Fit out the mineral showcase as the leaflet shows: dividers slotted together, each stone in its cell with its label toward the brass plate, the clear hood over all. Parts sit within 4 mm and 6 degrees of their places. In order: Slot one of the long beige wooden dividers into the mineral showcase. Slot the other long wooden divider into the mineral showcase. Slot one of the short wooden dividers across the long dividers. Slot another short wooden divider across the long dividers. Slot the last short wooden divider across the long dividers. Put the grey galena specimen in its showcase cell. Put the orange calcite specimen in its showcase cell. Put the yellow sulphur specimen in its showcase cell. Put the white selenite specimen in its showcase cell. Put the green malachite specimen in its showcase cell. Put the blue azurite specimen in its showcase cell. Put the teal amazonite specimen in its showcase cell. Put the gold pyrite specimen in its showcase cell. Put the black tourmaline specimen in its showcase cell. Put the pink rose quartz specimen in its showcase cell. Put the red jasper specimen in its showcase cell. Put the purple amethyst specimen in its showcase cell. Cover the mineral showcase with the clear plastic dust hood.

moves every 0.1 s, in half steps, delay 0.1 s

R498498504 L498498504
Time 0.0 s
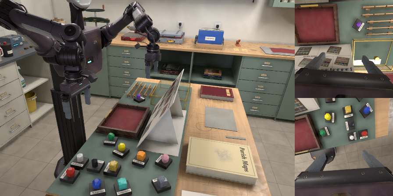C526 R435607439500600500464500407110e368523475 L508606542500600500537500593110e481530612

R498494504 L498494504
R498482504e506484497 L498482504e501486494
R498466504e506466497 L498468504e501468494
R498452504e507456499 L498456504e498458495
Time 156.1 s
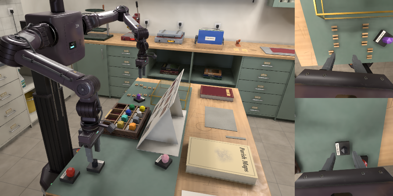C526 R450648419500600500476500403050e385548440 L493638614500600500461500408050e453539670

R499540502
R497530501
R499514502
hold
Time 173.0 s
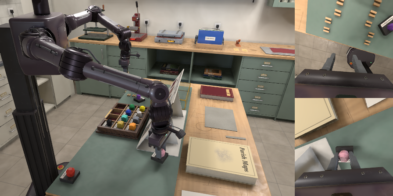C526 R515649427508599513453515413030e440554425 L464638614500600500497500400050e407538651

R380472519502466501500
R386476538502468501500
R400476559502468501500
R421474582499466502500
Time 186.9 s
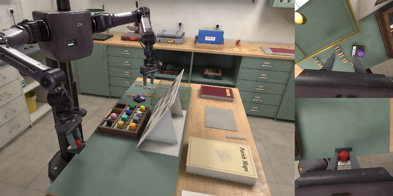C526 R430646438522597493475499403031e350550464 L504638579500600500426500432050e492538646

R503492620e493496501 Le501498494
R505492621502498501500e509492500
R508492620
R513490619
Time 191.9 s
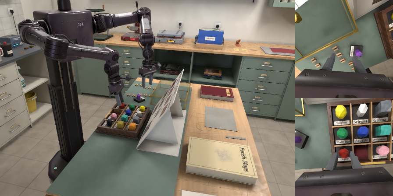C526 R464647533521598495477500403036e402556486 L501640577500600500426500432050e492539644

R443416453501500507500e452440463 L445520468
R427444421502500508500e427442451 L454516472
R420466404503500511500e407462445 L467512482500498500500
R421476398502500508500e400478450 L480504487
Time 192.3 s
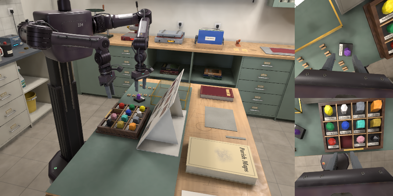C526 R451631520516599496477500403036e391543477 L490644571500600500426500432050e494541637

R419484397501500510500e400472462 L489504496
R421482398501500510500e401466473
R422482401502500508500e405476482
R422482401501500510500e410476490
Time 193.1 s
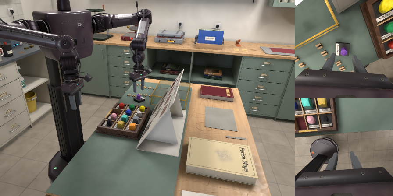C526 R418624475503600500477500403036e347534466 L489645569500600500427500432050e494541635

R467518460500500504500
R486522483
R495514497499500502500
R499504502
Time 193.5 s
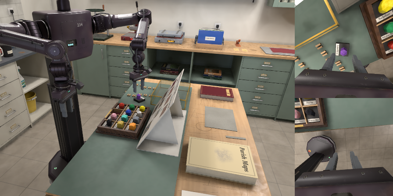C526 R412629467501600500477500403036e341537466 L488645569500600500427500432050e494541635

hold
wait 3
R498498504
R500498504
R500498504
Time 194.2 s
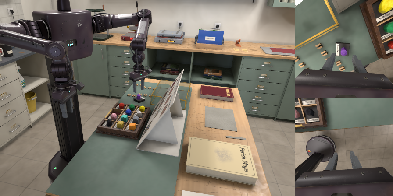C526 R412629467500600500477500403036e341537466 L489645569500600500427500432050e494541635

hold
hold
hold
L499518502
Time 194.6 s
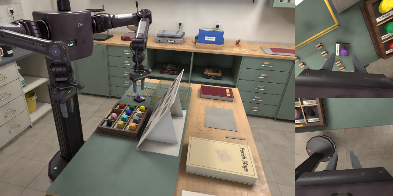C526 R412629467500600500477500403036e341537466 L489645569500600500427500432050e494541635

L499538502
L498544504
L499540502
L499530502
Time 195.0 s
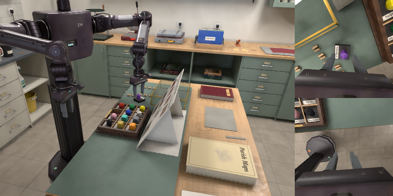C526 R412629467500600500477500403036e341537466 L488653569500600500427500432050e495544633

L498516504
hold
L499500502
L499500502500498500460
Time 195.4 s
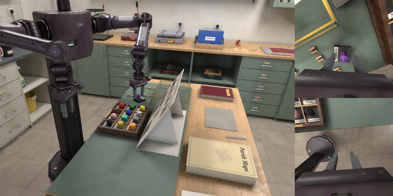C526 R412629467500600500477500403036e341537466 L488656569500600500427500432050e495547632

L499500502500498500460
L499498502500500500460
hold
hold
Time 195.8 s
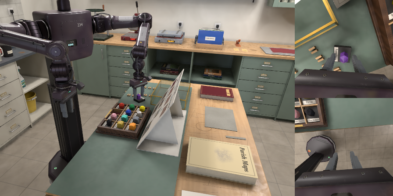C526 R412629467500600500477500403036e341537466 L489656569500600500427500431042e495547632

L499498502500500500465
hold
hold
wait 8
L499478502
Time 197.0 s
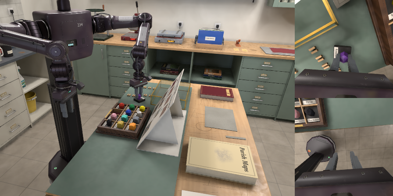C526 R412629467500600500477500403036e341537466 L489656569500600500427500431022e495547632

L498456499498494499500
L491442491500470500500e498474499
L485436478500444500500
L477446458500432500500
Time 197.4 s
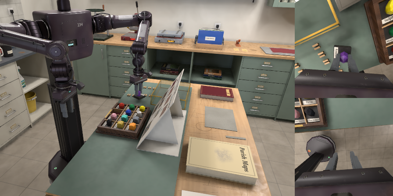C526 R412629467500600500477500403036e341536466 L488648568500600500435500424022e495543633

L468462442500428500500
L462474432502428501500
L460482431502428501500e495500422
L460484431500426500500e486482417
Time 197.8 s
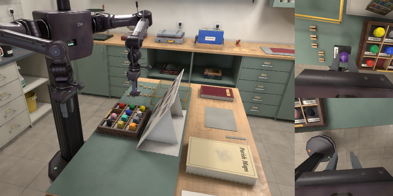C526 R412629467500600500477500403036e342536466 L482639556500600500483500401022e495542623

L460482431498426499500e483482422
L459482432498428499500e477482421
L459484432500428500500e474490422
L461484429500426500500e469490424
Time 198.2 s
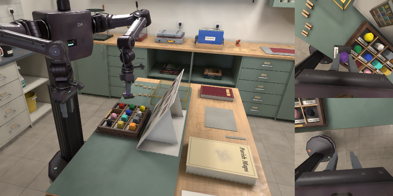C526 R412629467500600500477500403036e341537466 L473636540500600500539500408022e491538606

L462488432500426500500e467500427
L463498434500428500500e465506431
L466512441497432501500e465510438
L478528461497442501500e475524454
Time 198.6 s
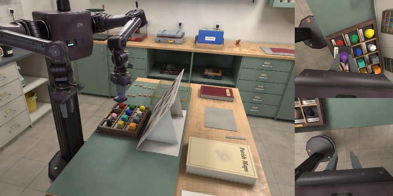C526 R412629467500600500477500403036e341537466 L465634524500600501582501443022e484538590

L488538484500454500500
L496536498498472499500
L499528502
L500514504
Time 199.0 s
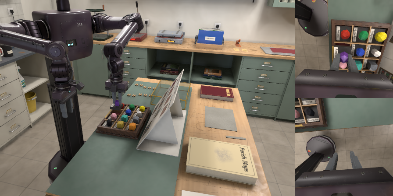C526 R412629467500600500477500403036e342537466 L461641517500600500597500475022e481543583

L498502504500500500500
hold
hold
L501506503499500502500
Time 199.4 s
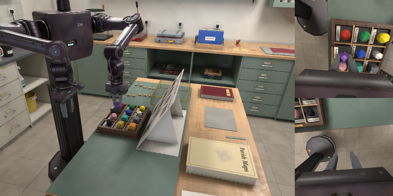C526 R412629467500600500477500403036e341537466 L461643518500600500597500476022e481545583

L501516503
L500524504
L500528504
L501526503
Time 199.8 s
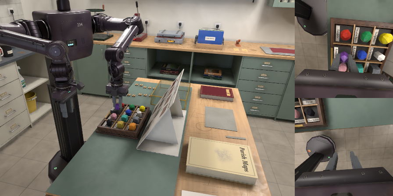C526 R412629467500600500477500403036e342537466 L461647518499600500597501476022e481547583

L498524504
L498516504
L501508503
hold
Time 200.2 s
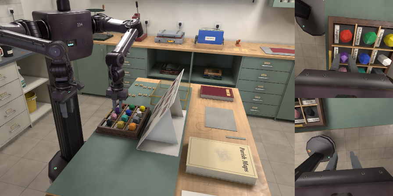C526 R412629467500600500477500403036e341537466 L461652518499600500597501476022e481550582

L498500504
hold
hold
L498500504501500503510
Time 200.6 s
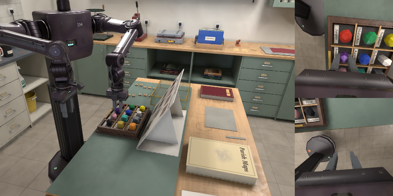C526 R412629467500600500477500403036e341537466 L462653518499600500597501476022e481550582

L498500504501500503506
hold
hold
hold
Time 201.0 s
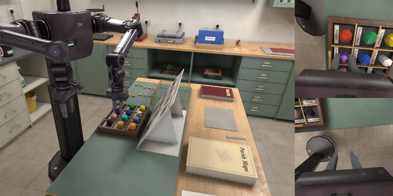C526 R412629467500600500477500403036e342537466 L461653518498600500597502475028e480551582

L501498503
L501486503
L501464503
L503438506500508500524e502460505
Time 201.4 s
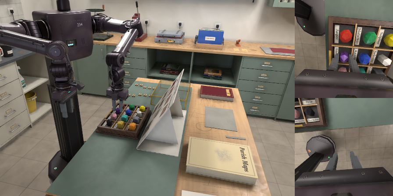C526 R412629467500600500477500403036e341537466 L461651518498600500597502476028e481550582

L509412512500522500500e504440514
L531412526498534499500e515438535
L561440551500542500500
L584472571500546500500
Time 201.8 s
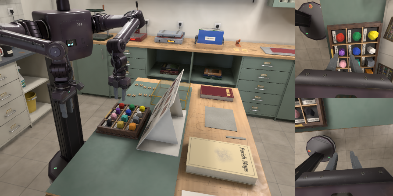C526 R412629467500600500477500403036e342537466 L467634521499600500590501457042e483538587

L593492576500548500500
L593500576500548500500e520480563
L590502574500548500500
L588502573501548498500
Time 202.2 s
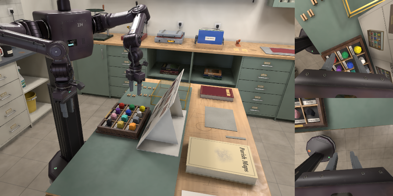C526 R412629467500600500477500403036e342537466 L487632538499600500569501427052e489532604

L590504574501548498500
L591502575498548499500e512508557
L591502575498548499500e514522558
L593504576500548500500e510522549
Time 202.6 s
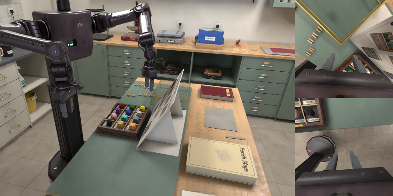C526 R412629467500600500477500403036e341537466 L507633554499600500537501407052e492531619

L591504575501548498500e506520540
L588502573499548497500e504520534
L586502572500548500500e504520527
L581502569500544500500
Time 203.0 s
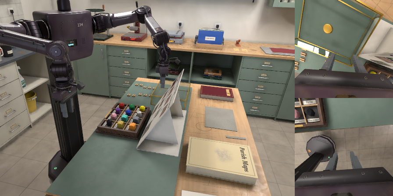C526 R412629467500600500477500403036e341537466 L528634571500600500501500400052e494536630

L570502556498536499500e503514504
L552500542499528497500e503516499
L534500530501520498500
L517498518501512498500
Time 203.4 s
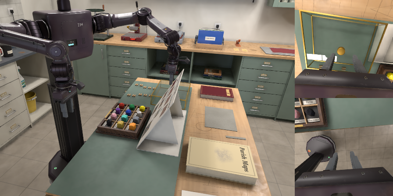C526 R412629467500600500477500403036e341537466 L542635582500600500476500403052e494539634

L503498506
hold
hold
hold
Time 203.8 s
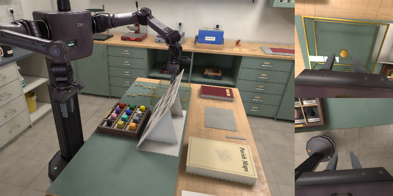C526 R412629467500600500477500403036e341537466 L544635583500600500472500404052e494539634

hold
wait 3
L495516502
L495534502499498502500
L496538503
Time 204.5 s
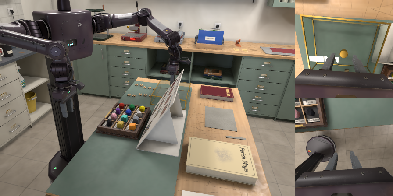C526 R412629467500600500477500403036e341537466 L543638583500600500473500404052e494540633

L497534501500500500500e504528489
L497524501e504530493
L498512504e502518492
L498504504e501504494
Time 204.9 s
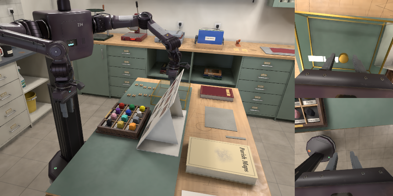C526 R412629467500600500477500403036e341537466 L543644583500600500473500404052e495545633

hold
hold
L497498501500500500460
L497498501500500500460
L497500501500500500460
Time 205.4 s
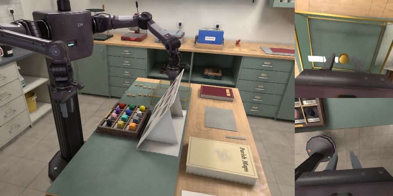C526 R412629467500600500477500403036e341537466 L543645583500600500473500404052e495545633

hold
L497498501500500500460
L497498501500500500468
hold
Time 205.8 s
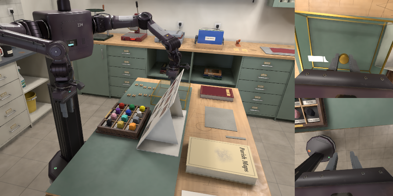C526 R412629467500600500477500403036e341537466 L543645583500600500473500404028e495546632

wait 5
L497480501
L496460503
L496432507
L490412515
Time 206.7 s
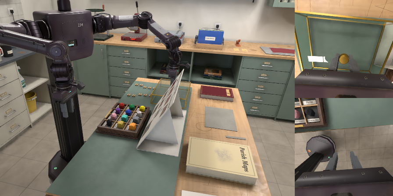C526 R412629467500600500477500403036e341537466 L543642583499600500473500404027e495544633

L473418533
L453440549
L432460550
L418472537
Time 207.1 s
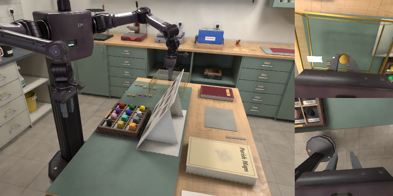C526 R412629467500600500477500403036e341537466 L538626590500600500473500404027e492538646

L411480529e478500557
L409480521
L408482502500498500500
L410484481
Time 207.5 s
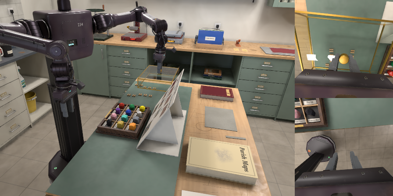C526 R412629467500600500477500403036e341537466 L520622597500600500473500404027e486539661

L420484454e508476477
L431484435e518462446
L441484425e522464430
L446488419e521462420
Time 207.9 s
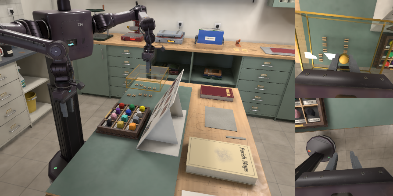C526 R412629468500600500477500403036e342537466 L502619588500600500475500403027e487535659

L452488417e516458413
L456486417e510466410
L460486415e508478409
L463488414e505484407
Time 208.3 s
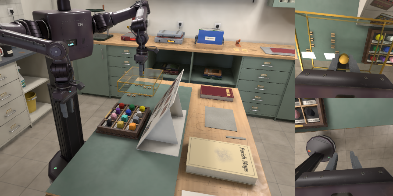C526 R412629467500600500477500403036e342537466 L492617570500600500475500403027e490527641

L465488413e499486406
L467490414500498500500e493490408
L470488413e488494409
L472488414e481494410
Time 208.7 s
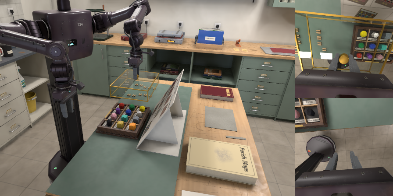C526 R412629467500600500477500403036e342536466 L485616550500600501476501403027e490524620

L470490413e469484410
L473490412e462484411
L475488411e460496415
L476492414498500499500e457506415
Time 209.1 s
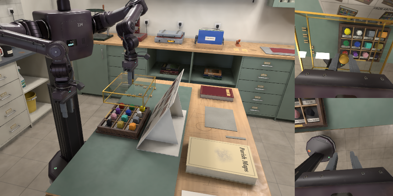C526 R412629467500600500477500403036e341537466 L479615529500600501476501403027e484522600

L477502417e455516419
L479512425e455524423
L486530451e469530444
L494542478e486532467
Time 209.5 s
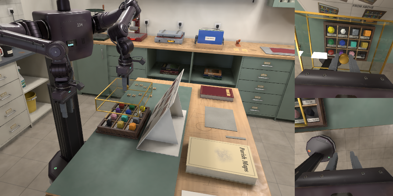C526 R412629467500600500477500403036e341537466 L474616510500600501476501403027e475525582

L499538497e496528482
L502524505e499520490
L500508504e497510494
Le495504493
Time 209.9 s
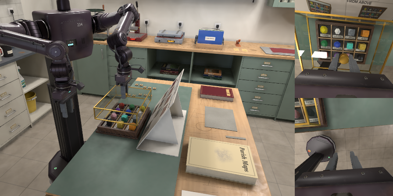C526 R412629467500600500477500403036e342536466 L473625506500600500476500403027e474530578

L498494504
hold
hold
hold
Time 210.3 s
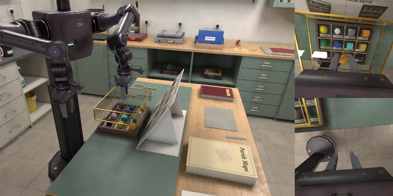C526 R412629467500600500477500403036e341536466 L473626506500600500476500403027e474531578

L501494507
L502494508
hold
hold
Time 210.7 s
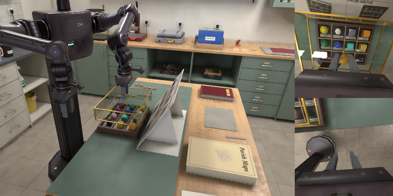C526 R412629467500600500477500403036e341536466 L473626507500600500476500403027e474531578

hold
L497498505498498499500
L494502506497498501500
L497510505
L500516504
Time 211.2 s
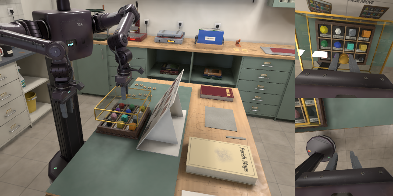C526 R412629467500600500477500403036e341536466 L473626507500600499476499403027e475531579

L498526504
L498532504
L500532504
L500528504
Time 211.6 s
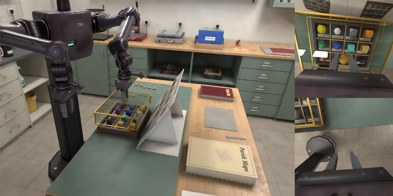C526 R412629467500600500477500403036e341536466 L473633507499600499477499403027e475535578

L498524504
L498520504
L498514504
L498510504
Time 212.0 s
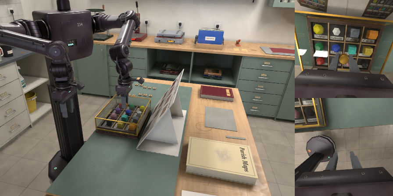C526 R412629467500600500477500403036e341536466 L473640507499600499477499403027e475539577

L500504504
L500498504
hold
L498496504
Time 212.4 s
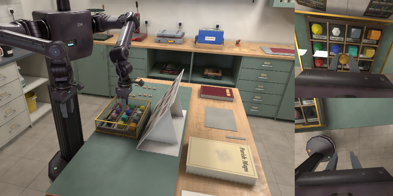C526 R412629467500600500477500403036e341536466 L473642507500600500476500403027e475540576

hold
hold
L500500504500498500510
hold
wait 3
